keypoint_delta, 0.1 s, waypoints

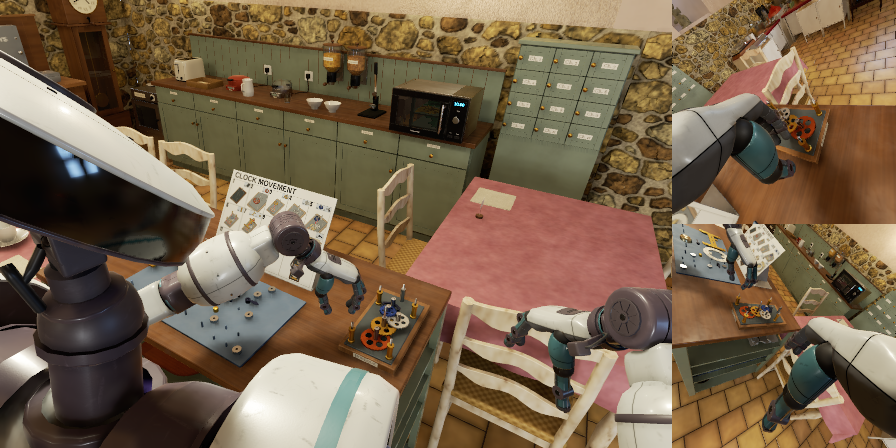R 385 587 510, 0 100 0, -21 0 98, 119, tips 21 -14 152, 30 130 154, 6 130 155. L 33 708 798, 3 100 -1, -97 2 -24, 39, tips 21 -29 153, 34 -88 155, 9 -88 154. Base. Camera 837, 2 50 86, 100 -3 0

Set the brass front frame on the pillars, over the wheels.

R499499500501500500501500500t500500500i500500500 L473499516497500496506500504t500503500i500497500m500498500 B500500500
